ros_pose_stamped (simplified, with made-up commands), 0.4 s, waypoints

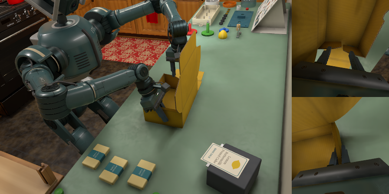R 515 -118 40, 42 1 -91, 6 -100 1, 9. L 499 113 85, 2 -1 -100, -100 -2 -2, 57. Base. Camera 817 -742 675, -41 68 -61, 90 43 -12
right_pose: {position: {x: 0.5146, y: -0.1179, z: 0.0400}, orientation: {x: -0.976, y: -0.028, z: -0.216, w: 0.001}}
right_gripper: {position: 0.0088}
left_pose: {position: {x: 0.4991, y: 0.1126, z: 0.0855}, orientation: {x: -0.715, y: 0.699, z: -0.010, w: 0.001}}
left_gripper: {position: 0.0569}
base: {forward: 0.0000, left: 0.0000, turn_left: 0.000}

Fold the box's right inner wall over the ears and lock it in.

right_pose: {position: {x: 0.5162, y: -0.1269, z: 0.0377}, orientation: {x: -0.973, y: -0.043, z: -0.215, w: -0.070}}
right_gripper: {position: 0.0238}
left_pose: {position: {x: 0.4980, y: 0.1133, z: 0.0754}, orientation: {x: -0.714, y: 0.700, z: -0.003, w: -0.002}}
left_gripper: {position: 0.0573}
base: {forward: 0.0000, left: -0.0001, turn_left: 0.000}
